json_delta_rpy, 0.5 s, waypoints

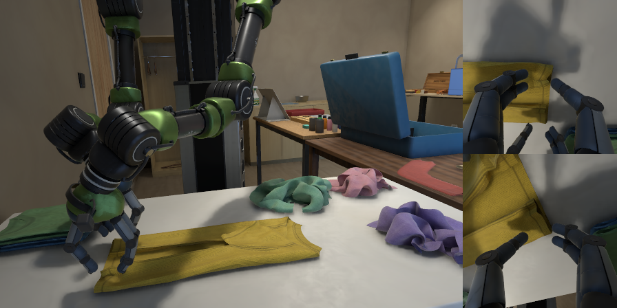R 498 -63 848, 0 2 -100, 2 -100 -2, 38, tips 0 -28 145, 12 27 146, -12 27 147. L 623 -10 848, -1 2 -100, 30 -95 -2, 35, tips 0 26 145, 12 -26 146, -12 -26 147. Base. Camera 1033 303 1149, -95 -19 -24, -18 98 -4

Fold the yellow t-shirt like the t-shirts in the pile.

{"right": {"position": {"x": 1.6, "y": 2.3, "z": -20.0}, "rotation": {"roll": 2.9, "pitch": 1.1, "yaw": 3.3}, "grip": 0.24, "thumb": {"thumb_x": 0.0, "thumb_y": 2.7, "thumb_z": -0.1}, "index": {"index_x": 0.0, "index_y": -3.4, "index_z": 0.0}, "middle": {"middle_x": 0.0, "middle_y": -3.8, "middle_z": -0.8}}, "left": {"position": {"x": -3.9, "y": -0.7, "z": -22.0}, "rotation": {"roll": 2.8, "pitch": 0.9, "yaw": 0.6}, "grip": 0.25, "thumb": {"thumb_x": 0.0, "thumb_y": -1.1, "thumb_z": 0.2}, "index": {"index_x": 0.0, "index_y": 2.4, "index_z": 0.6}, "middle": {"middle_x": 0.0, "middle_y": 1.6, "middle_z": 0.7}}, "base": {"forward": -0.1, "left": 0.1, "turn_left": 0.0}}
